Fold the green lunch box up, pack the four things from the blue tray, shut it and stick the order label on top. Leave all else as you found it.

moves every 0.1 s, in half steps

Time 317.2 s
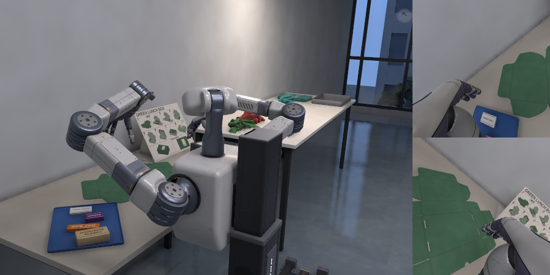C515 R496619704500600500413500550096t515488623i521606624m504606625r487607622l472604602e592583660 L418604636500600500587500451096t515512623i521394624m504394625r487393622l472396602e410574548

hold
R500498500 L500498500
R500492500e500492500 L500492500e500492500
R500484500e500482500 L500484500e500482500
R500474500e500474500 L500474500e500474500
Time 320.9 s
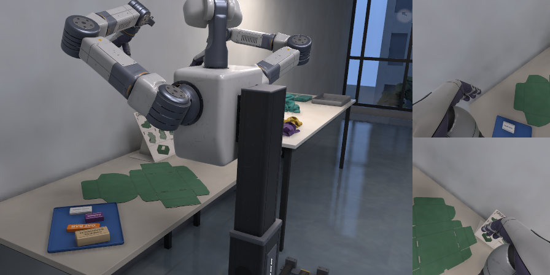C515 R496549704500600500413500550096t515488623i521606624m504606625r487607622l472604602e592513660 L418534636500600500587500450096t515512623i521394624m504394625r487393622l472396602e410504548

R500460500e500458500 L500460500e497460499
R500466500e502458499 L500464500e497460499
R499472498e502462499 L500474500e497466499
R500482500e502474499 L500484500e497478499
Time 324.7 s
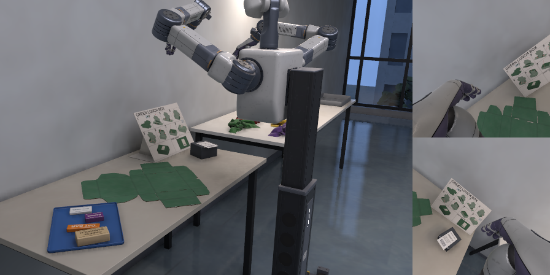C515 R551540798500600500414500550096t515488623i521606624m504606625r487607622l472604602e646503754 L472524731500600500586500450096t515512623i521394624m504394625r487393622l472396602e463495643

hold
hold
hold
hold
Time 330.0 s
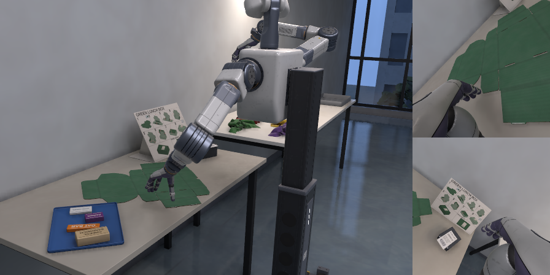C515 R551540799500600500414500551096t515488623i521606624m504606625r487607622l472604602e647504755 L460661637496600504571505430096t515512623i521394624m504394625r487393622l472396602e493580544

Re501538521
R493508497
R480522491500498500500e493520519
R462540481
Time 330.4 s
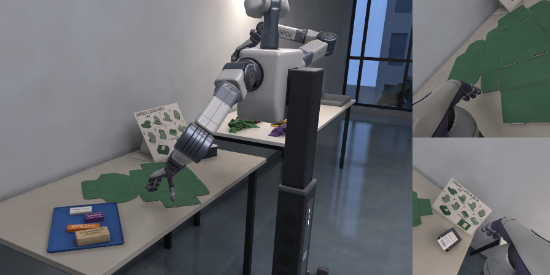C515 R550542798500600500414500550096t515488623i521606624m504606625r487607622l472604602e646510758 L460661637496600504571505430096t515512623i521394624m504394625r487393622l472396602e493580544

R444560471500496500500
R431576465501494502500
R425580462501494502500
R426580464501494502500
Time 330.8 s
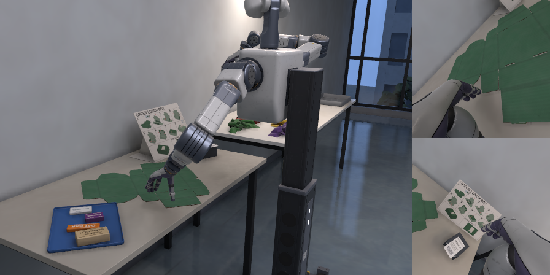C515 R537555792500600500412500547096t515488623i521606624m504606625r487607622l472604602e640513766 L460661637496600504571505430096t515512623i521394624m504394625r487393622l472396602e493580544

R427580463501494502500
R427580463501494502500
R426580461501494502500
R426580464501494502500
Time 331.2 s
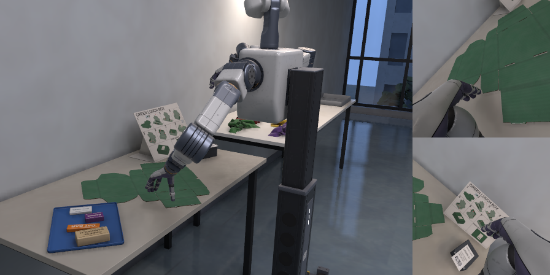C515 R521573783499600501410499543096t515488623i521606624m504606625r487607622l472604602e628529778 L460661637496600503571505430096t515512623i521394624m504394625r487393622l472396602e493580544

R425582462501494502500
R426580461501494502500
R426580461
R426580461500494500500
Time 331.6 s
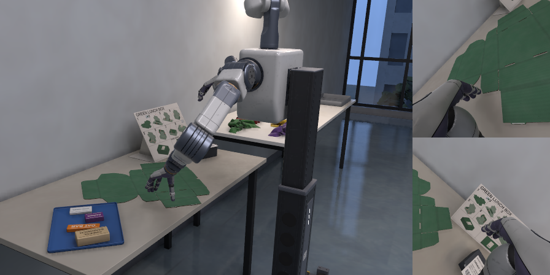C515 R506589776498600501408498540096t515488623i521606624m504606625r487607622l472604602e611555784 L460661637496600503571505430096t515512623i521394624m504394625r487393622l472396602e493580544

R426580461501494502500
R427580463501494502500
R427582463501494502500
R427580463501494502500
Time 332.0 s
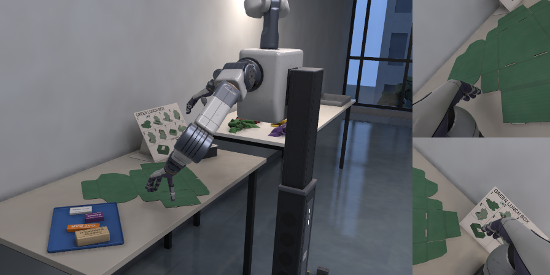C515 R493604769497600501407497536096t515488623i521606624m504606625r487607622l472604602e596572781 L460661637496600503571505430096t515512623i521394624m504394625r487393622l472396602e493580544

R427580463501494502500
R427580463501494502500
R427580463501494502500
R426580461501496502500
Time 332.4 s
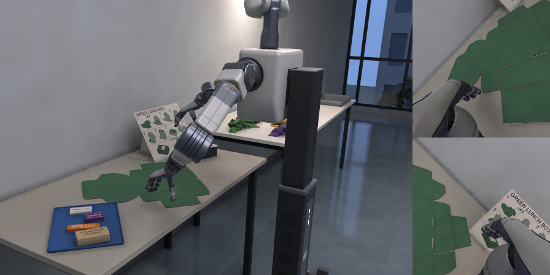C515 R476622761497600501405497532096t515488623i521606624m504606625r487607622l472604602e583585775 L460661637496600503571505430096t515512623i521394624m504394625r487393622l472396602e493580544

R426580461501496502500
R427580463501494502500
R426580464501494502500
R426580464501494502500
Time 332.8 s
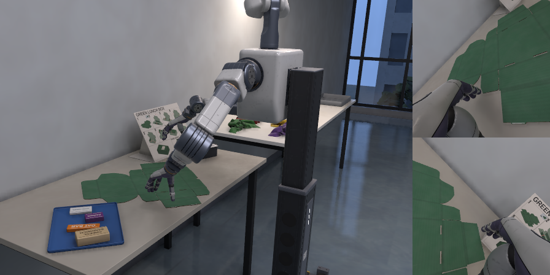C515 R461638753497600501404497528096t515488623i521606624m504606625r487607622l472604602e569593766 L460661637496600503571505430096t515512623i521394624m504394625r487393622l472396602e493580544

R427580463502494503500
R435572468
R449556475499498503500
R467536485499498503500
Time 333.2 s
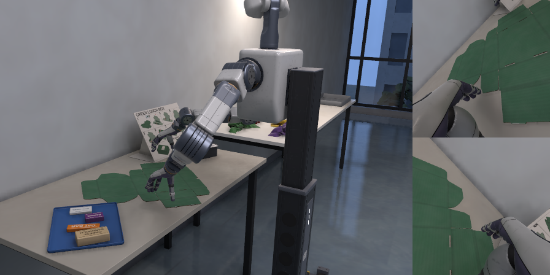C515 R449651747496600501403496526096t515488623i521606624m504606625r487607622l472604602e558598756 L460661637496600504571505430096t515512623i521394624m504394625r487393622l472396602e493580544

R485518495
hold
R501500502500500500500
hold
hold
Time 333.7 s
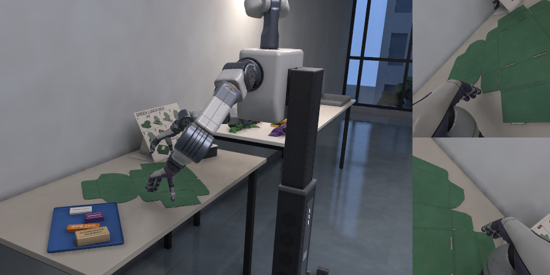C515 R448652747495600501403495525096t515488623i521606624m504606625r487607622l472604602e556599755 L460661637496600504571505430096t515512623i521394624m504394625r487393622l472396602e493580544

Lt514491502i501494498m500497500
Lt545464498i502482491m500486497r499494498l499499499
Lt559435481i504473484m500477494r498484493l497496498
Lt539415461i504470477m500466485r496470483l493489492
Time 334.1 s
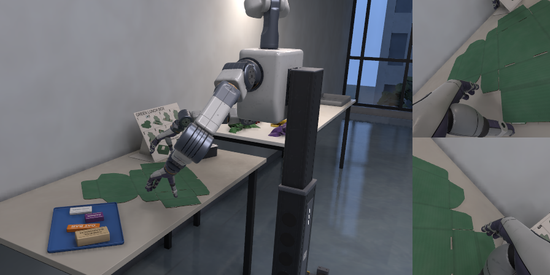C515 R448652747495600501403495525096t515488623i521606624m504606625r487607622l472604602e556599755 L460661637496600504571505430092t549491624i522383619m504384624r487389620l472396603e493580544

Lt499420454i503482484m500472484l490481483
Lt478449470m500480484r497481485l492487488
Lt481479488m501492492r499491491
Lt491496500i501503503m501503503r499496495l498500499
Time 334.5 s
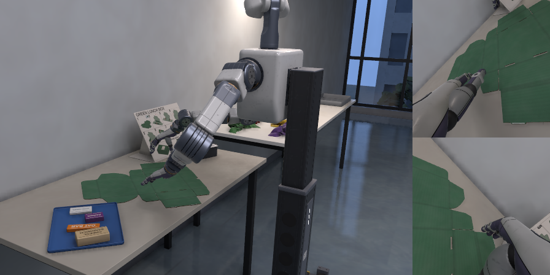C515 R448652747495600501403495525096t515488623i521606624m504606625r487607622l472604602e556599755 L460661637496600504571505430030t560399576i526359600m504349604r483357600l461379588e493580544

Lt495506509i502510510m500547523r501521515l500506505
Lt490513515i502522517m500596505r504575518l505541517
Lt482518515i502524516m501598456r507601480l514575498
Lt479516509i501519510m502556439r506574444l516571462
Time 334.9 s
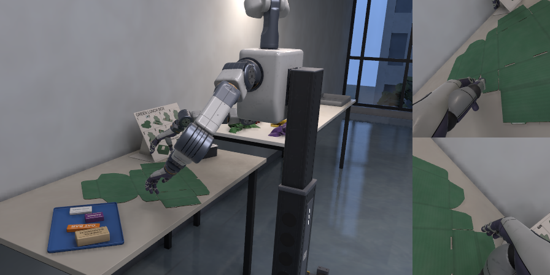C515 R448652747495600501403495525096t515488623i521606624m504606625r487607622l472604602e556599755 L460661637496600504571505430000t547411591i529380617m505447606r487435614l473425604e493580544

Lt486509503r503529449l504537453
Lt493502499i500504502r501503478l506506469
Lt499503501m500500496r500500494
Lr500499495l501500496
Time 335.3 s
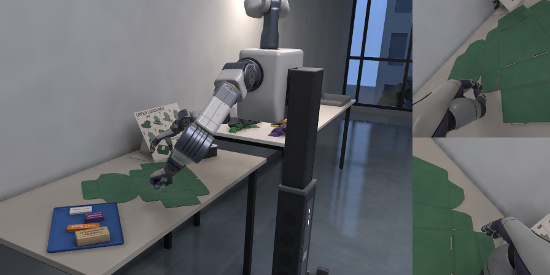C515 R448652747495600501403495525096t515488623i521606624m504606625r487607622l472604602e556599755 L460661637496600504571505430000t533419593i529390621m506460565r490464563l478463556e493580544

Rt514509502i501506498m500502500
Rt545536498i502518491m500514497r499507498l499501499 Lt500501500
Rt559565481i504527484m500523494r498516493l497504498 Lt499500500
Rt539585461i504530477m500534485r496530483l493511492
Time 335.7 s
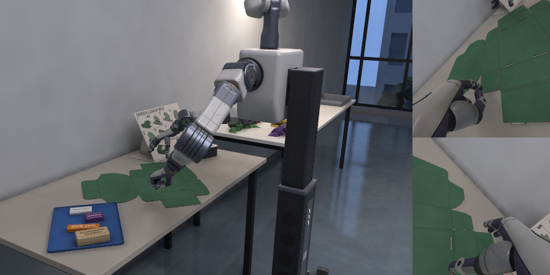C515 R448652747495600501403495525085t562522620i523623616m504621623r487615619l471604602e556599755 L460661637496600504571505430000t533422594i529390622m506460564r490463559l478463554e493580544

Rt499580454i503518484m500528484l490519483
Rt478551470m501520484r497519485l492513488
Rt482522488r499508492
Rt491504500i501497503m500498502l498500499
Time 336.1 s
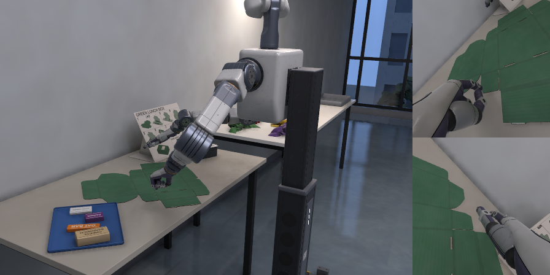C515 R448652747495600501403495525030t561601576i526640600m505651604r483643600l461621589e556599755 L460661637496600504571505430000t533422595i529390622m506460564r490463559l478463554e493580544

Rt495494509i502490509m500458523r501479514l500494505
Rt490487515i502478517m500406508r504425517l505459517
Rt482482515i502474517m501400460r507399480l514425498
Rt479484509m501440438r506426444l516429462
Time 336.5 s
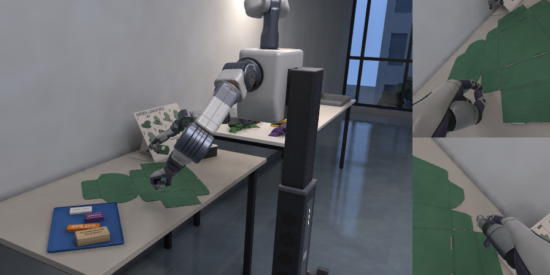C515 R448652747495600501403495525000t551592589i528624614m504575622r485588620l466592604e556599755 L460661637496600504571505430000t533422595i529390622m506460564r490463559l478463554e493580544

Rt485492502r503472449l504463453
Rt494496500i500497501l506494469
Rt499497501m500500496r500500494
R498500501r500501495l501500496 L500502500
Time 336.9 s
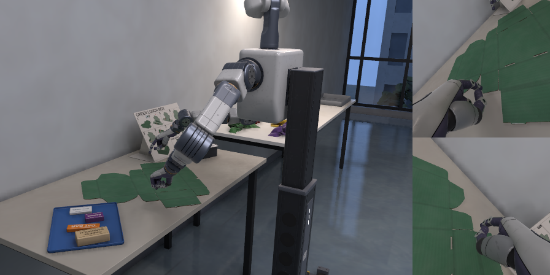C515 R448652747495600501403495525000t533580594i529610621m505540564r490537563l478537556e556599755 L460661637496600504571505430000t533422595i529390622m506460564r490463559l478463554e493580544

R487510506 L499516503
R472524513t499499500 L499530503
R451544524 L498538504
R436558533 L498534504
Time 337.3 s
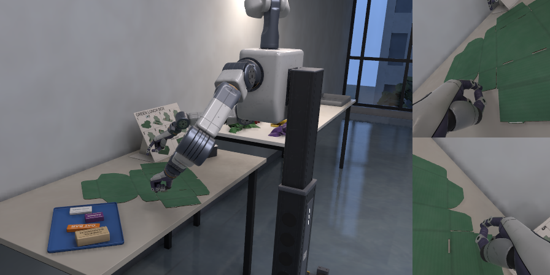C515 R444657749495600501403495525000t533578594i529610621m505540564r490538559l478537554e551598752 L460666638496600503571505430000t533422595i529390622m506460564r490463559l478463554e494583545

R431564533 L499526503
R438564529 L500518500
R456560520 L500524500
R475558513 L500536500
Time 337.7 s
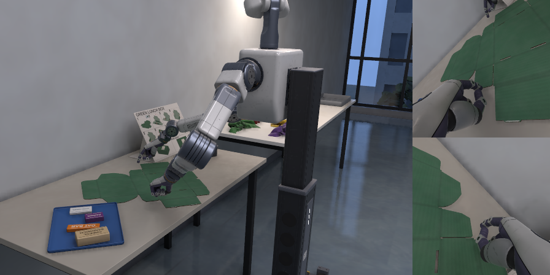C515 R431670755496600501403496525000t532578594i529610621m505540564r490538559l478537554e534593742 L460671638496600504571505430000t533422595i529390622m506460564r490463559l478463554e496586547

R490548506 L500538500
R497538502 L502534499
R500524500 L500522500
R502516499 L500516500
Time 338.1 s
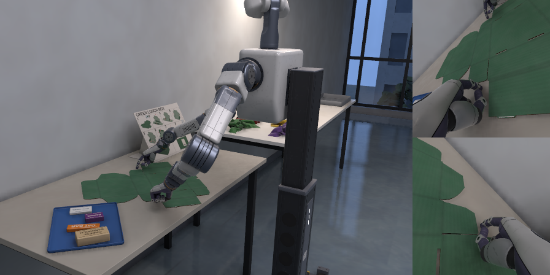C515 R430678756495600501403495525000t532578594i529610621m505540564r490538559l478537554e525589733 L460677638496600504571505430000t533422595i529390622m506460564r490463559l478463554e498590549

R501508502
L502508499499500498500
hold
Li500501500
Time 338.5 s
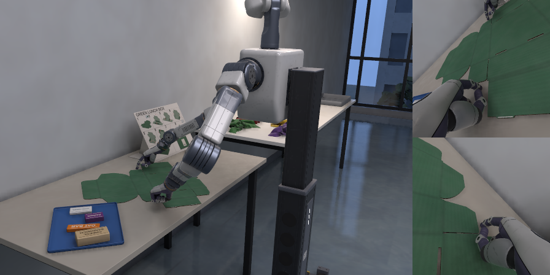C515 R430678756494600501403494525000t532578594i529610621m505540564r490538559l478537554e523587731 L460678638496600505571507430000t533422595i528389621m506460564r490463559l478463554e498590549

Ri499499501
R501504502
R505504504 L506506501
R513504506e534520535 L511506503
R522506510 L519504507i501502501
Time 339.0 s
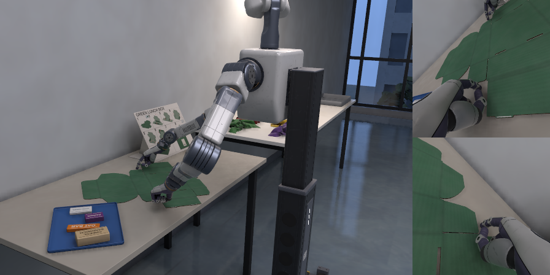C515 R431678756494600502403494525000t532578594i529611621m505540564r490538559l478537554e525589734 L461678638496600505571507430000t533422595i527388620m506460564r490463559l478463554e499591549

R532506510 L521504508i502503501
R544504510499498498500i499498501 L518504503i503504502
R556504510 L507504493499504498500i503505502
R564504507501496497500 L499504487499506498500i503506502
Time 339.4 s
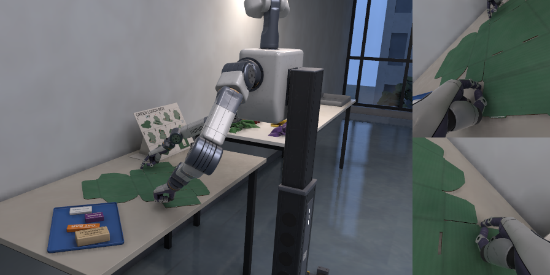C515 R438678758494600501403494524000t532578594i529614620m505540564r490538559l478537554e538595744 L463678639496600505571507430000t533422595i529387620m506460564r490463559l478463554e500591549

R570504506501496497500 L494504483496508498500
R579504505499494498500e587516552 L494504480496506498500i500507502
R586504503499494498500i499495501e593512550 L494504480497506499500i498508503
R594504500499494498500i499495502 L496504479499506498500
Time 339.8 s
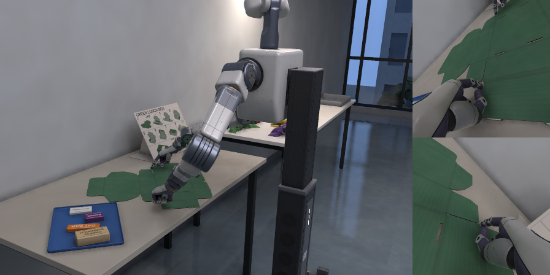C515 R452678759494600502402494520000t532578594i529613620m505540564r490538559l478537554e555599754 L462678636496600505568506427000t533422595i532388620m506460564r490463559l478463554e498588547

R599504497499494498500i499493502 L496504479
R605504494i499492502 L496504479497504499500i497507503
R607504490499494498500 L498506482497504499500i497507503
R613504488 L501506483497506499500i496507503
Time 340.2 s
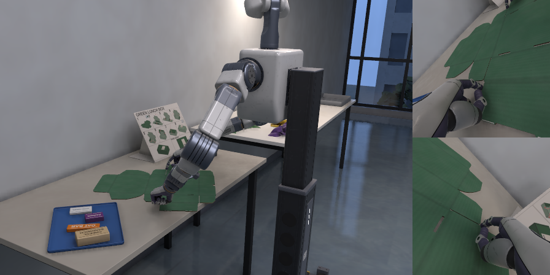C515 R469678759493600501402493518000t532578594i528610621m505540564r490538559l478537554e575600760 L461678634496600505565507424000t533422595i531390621m506460564r490463559l478463554e497585546

R614504486500494496500i500493502 L502506485496506498500
R613504481500494496500i500493502 L504506488496504498500
R612504479500494496500i500493502 L505506490496504498500i497508502
R608506477498494497500i500493502 L508506490497504499500
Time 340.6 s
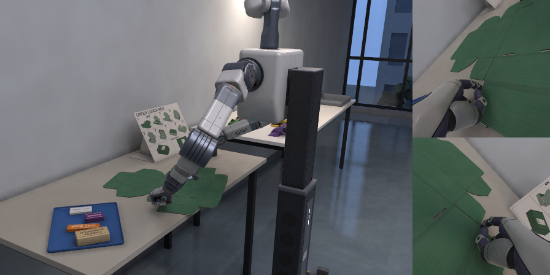C515 R493678756494600501401494513000t532578594i528608621m505540564r490538559l478537554e595597763 L462678632497600505562506422000t533422595i529388621m506460564r490463559l478463554e496584545

R607506475499494498500e584470509 L511506491497504499500i498509503
R603506476501494497500 L513506494496504498500i499509503
R600506475500494496500 L514504496496506498500
R591506476500494496500i499494503 L515504498496506498500
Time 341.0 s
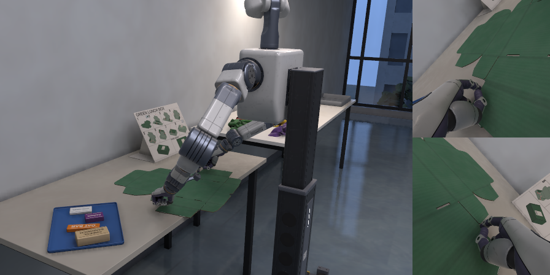C515 R513678751493600501401493509000t532578594i529608621m505540564r490538559l478537554e611592764 L463678631496600505559506420000t533422595i526389621m506460564r490463559l478463554e496583544

R584506476500494496500 L515506498497506499500i501509503
R575506477500494496500i500495502 L514506500497506499500
R566504480i500496502 L514506500496506498500i502509503
R550504485501496497500 L513506501498506497500
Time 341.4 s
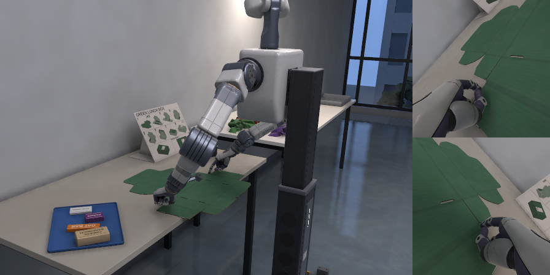C515 R527678747494600501400494506000t532578594i528610621m505540564r490538559l478537554e622587763 L465678631496600505557507418000t533422595i526391622m506460564r490463559l478463554e496582544

R535504488i501495502 L511508498i503508502
R519504493i501496502 L508508497i503507502
Li504506502
Ri501496501 Li504506502
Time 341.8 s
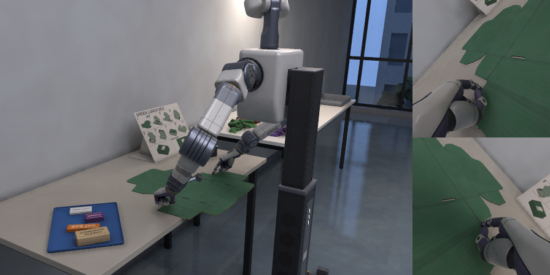C515 R531678746493600501400493505000t532578594i529612621m505540564r490538559l478537554e625586762 L465678632496600506556507417000t533422595i528391622m506460564r490463559l478463554e496582544

R503504498i501493502 Li504506502
Ri501494502 Li504506502
R503504501i501494502 L504506500
R500504504 L501506502
R500496507 L498500504i503505501
R499486510i500493502 L496490505
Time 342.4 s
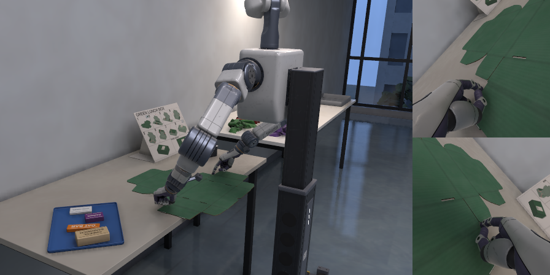C515 R531678747494600501400494505000t532578594i530610621m505540564r490538559l478537554e624585762 L465677632497600506556507417000t533422595i530393622m506460564r490463559l478463554e495582544

R500474504499498498500i499494501 L494476506496504498500i502502501
R505462492499496498500i499498500 L490462504497508499500
R522468467498492501500i499504499 L474466504500516500500i498496499
R539482442499486506500i499505499 L459482507504526500500i497495498
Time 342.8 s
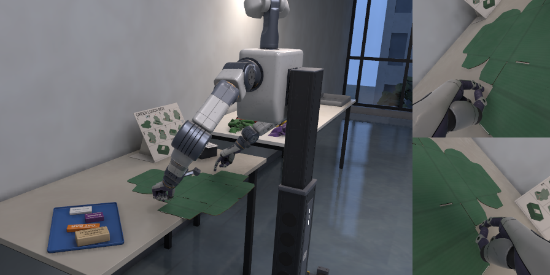C515 R532672745494600500400494502000t532578594i529606622m505540564r490538559l478537554e626581765 L463672633497600505551506414000t533422595i531394623m506460564r490463559l478463554e490577544

R546498434500484507500i500504499 L449496508506530501500
R542504439499484506500 L451502509506528501500
R537504446499486506500 L457504510504524500500
R535504450499488506500 L460504511504524500500
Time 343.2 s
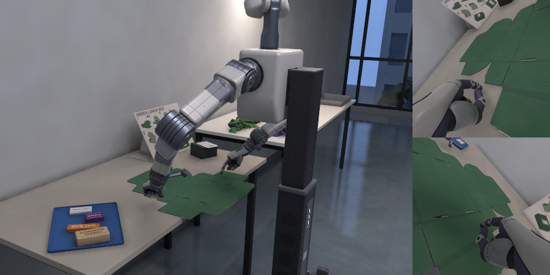C515 R540672734490600499401490493000t532578594i529610621m505540564r490538559l478537554e633580760 L454672635498600509535509407000t533422595i529390621m506460564r490463559l478463554e477570550

R535506450499488506500 L459502509504522500500
R534504448499488506500 L459502509506522501500
R535504447498486504500 L459502509504524500500
R542506436499484506500 L451504512504530500500e443472567
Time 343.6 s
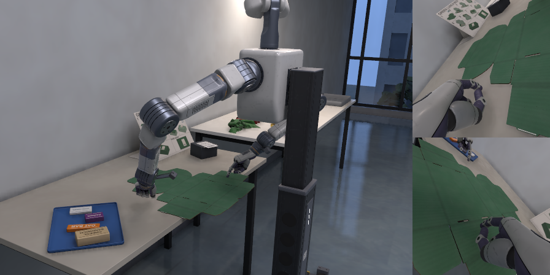C515 R546672724487599497402486484000t532578594i529610621m505540564r490538559l478537554e639580755 L446672637499599513521513403000t533422595i529390621m506460564r490463559l478463554e464563560

R551508423497480507500 L437506516506536501500e446484579
R557508415498480508500 L434508520506540501500e453496584
R556508413498478508500 L432504524506540501500e461510585
R556508413498478508500 L435504524506538501500e474524580
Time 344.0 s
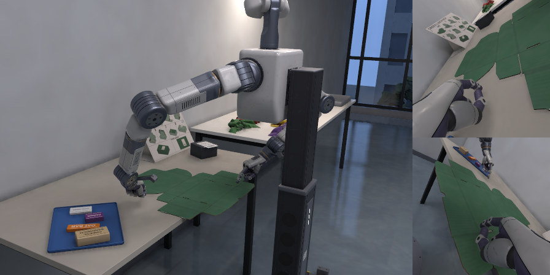C515 R556674708483598494406482472000t532578594i529610621m505540564r490538559l478537554e647580745 L434673640502599517496517401000t533422595i529390621m506460564r490463559l478463554e454562576

R551506416498480508500 L438506525506536501500e487536577
R544506430497484507500 L450506522504530500500
R532504449499488506500 L466504517504522500500
R519502474499492503500 L482502509503512501500
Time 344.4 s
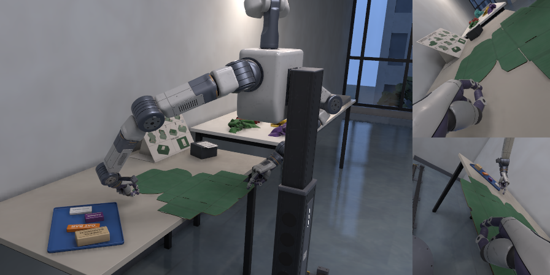C515 R567675692478597491412476459000t532578594i529610621m505540564r490538559l478537554e652579735 L422674645506598520472521406000t533422595i529390621m506460564r490463559l478463554e452568589

hold
hold
hold
Lt501499500i500498499m500500501
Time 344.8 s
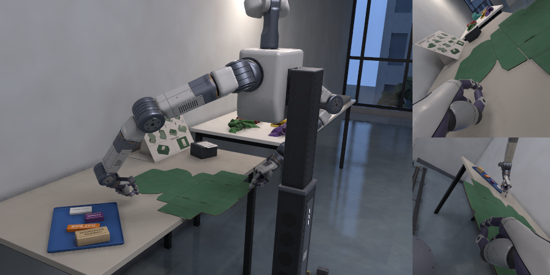C515 R567675691478597490412476458000t532578594i529610621m505540564r490538559l478537554e653579734 L422674646506598520470521407000t533422595i529390621m506460564r490463559l478463554e452569591

Lt510496499i500490496m500503515r500502506l500500501
Lt518488494i499477486m499480551r499495537l500501517
Lt520482487i498475482m499424557r495452561l493481544
Lt514479480i498482485m499389520r493403538l483435542
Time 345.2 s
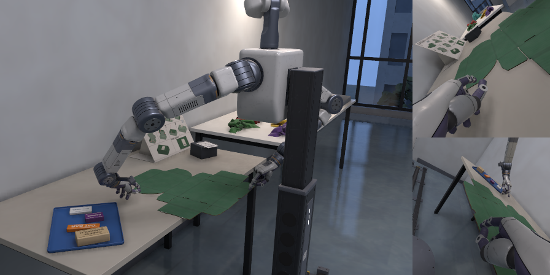C515 R567675691478597490412476458000t532578594i529610621m505540564r490538559l478537554e653579735 L422674646506598520470521407000t551411590i528369609m505437619r489456601l478463577e452569591

Lt505485484m500415489r494405502l479417511
Lt500493491i500494493r497446481l488440488
Lt498498499m500491491r499484488l498475483
Lm500493493r500492492l502492492
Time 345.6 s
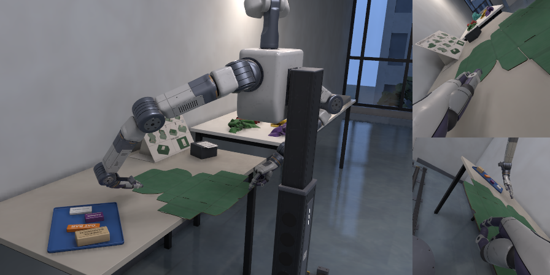C515 R567675691478597490412476458000t532578594i529610621m505540564r490538559l478537554e653579735 L422674646506598520470521407027t556396574i527357597m505351607r483361603l459380588e452569591

Rt502501500i500502499m500500501 Lr500494493
Rt510506498i500511494m500497515r500498505l500500501 Lt501500500m500497497
Rt518513494i499519490m500520551r499503534l500499517 Lt500500499
Rt519518487i498527481m499575558r495543561l493519544 Lt501500500m500499499
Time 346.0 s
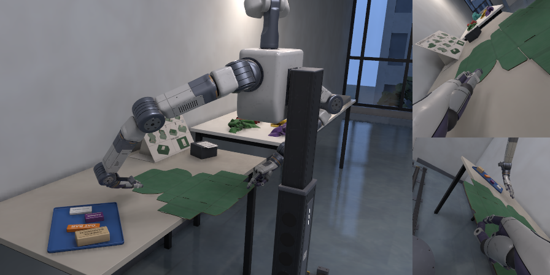C515 R567675691478597490412476458000t547587592i529626613m505546603r490535583l478535566e653579735 L422674646506598520470521407030t557397574i527357597m505346602r483356597l460377585e452569591

Rt514520480i498519485m499608523r493601536l483565541 Lt499500500m500500499
R499500498t505514485m499584490r494596504l479583511 Lm500500499
Rt499508491i499503496r497555482l488560488 Lm500501500
Rt498502498i500503496m500511491r500515489l498525484 Lt498499500
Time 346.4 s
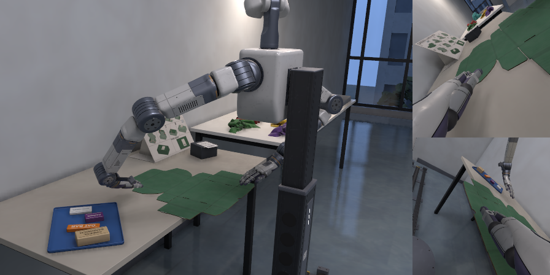C515 R567675691478597490412476458024t556604574i527640600m504646610r483638605l458617591e652579735 L422674646506598520470521407030t557397574i527357597m505347602r483356597l460377585e452569591

Rt499500501i500503496m500509491r499508493l502508493
R500510500t500500501r499506493l502504496 L500506500
R500526500 L501520502
R500546500m500501499r500502498l500501498 L502538503
